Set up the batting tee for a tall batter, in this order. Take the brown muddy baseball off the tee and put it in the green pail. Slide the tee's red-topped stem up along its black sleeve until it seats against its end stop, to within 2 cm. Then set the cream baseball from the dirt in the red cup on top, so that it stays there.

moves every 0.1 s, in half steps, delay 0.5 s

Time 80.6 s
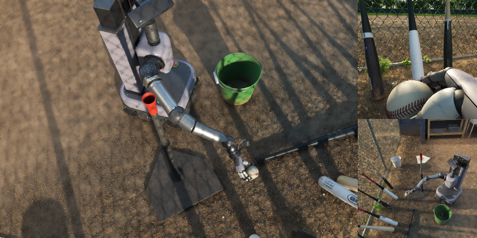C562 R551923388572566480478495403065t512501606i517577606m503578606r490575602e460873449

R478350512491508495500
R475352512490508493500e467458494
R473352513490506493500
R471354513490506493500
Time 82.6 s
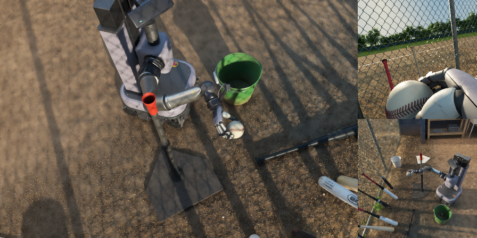C562 R523806398578541453458478412065t513501606i517577606m503578606r489574602e434834445

R407386530488500486500
R403390529490500487500
R399396528490498487500
R395400526491498486500
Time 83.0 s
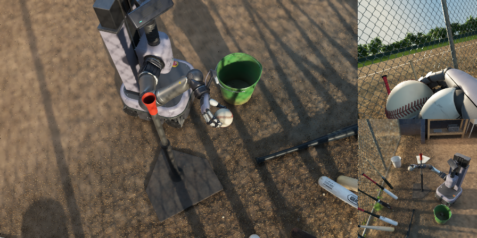C562 R512789402580534451457476413065t513501606i517577606m503578606r489574602e431831447

R389406527491496486500e468486511
R383412527491496486500e469488509
R375422524494496486500e473496505
R370434520494496486500e475500501
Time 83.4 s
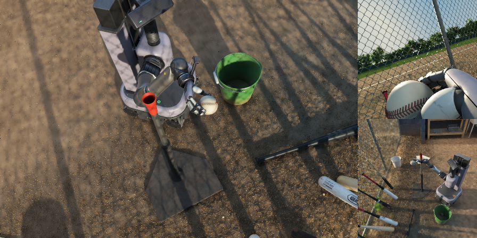C562 R497771406582525449455474415065t513501606i517577606m503578606r489574602e426827449

R365450517497496486500t500531499m501491500e474506498
R364466512498494487500e474512495
R373486506501494490500e476518491
R392502500503494491500e481520488
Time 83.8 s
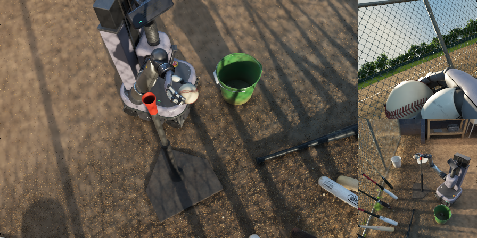C562 R480756410585516450455473415065t513501606i517577606m503578606r489574602e421824451

R424508499m501490499r501497501e486518489
R452508498
hold
hold
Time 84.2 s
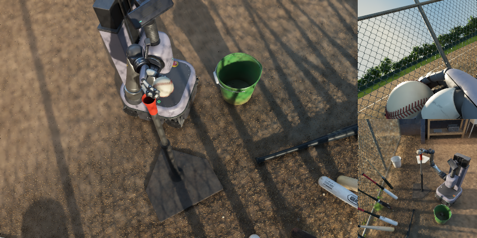C562 R455748413588509453456476414065t511501606i518577606m503578606r489575602e415825450

Rt503532499r500498500
hold
hold
hold
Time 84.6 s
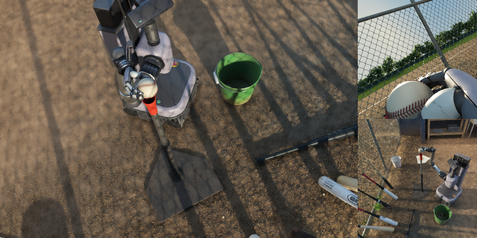C562 R445749412589507454457477413065t511500606i518577606m504578606r490574603e413827449

hold
R502500504
hold
hold
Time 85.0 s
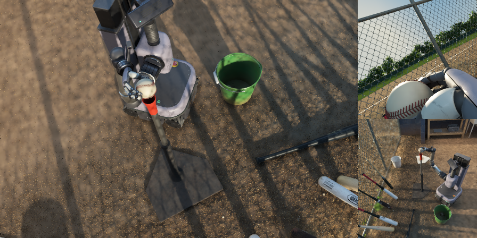C562 R445749412589507454457478413065t512500606i518577606m504578606r489574603e413827449

R503500503t504532499
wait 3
R500504503
R500512503
R499524501
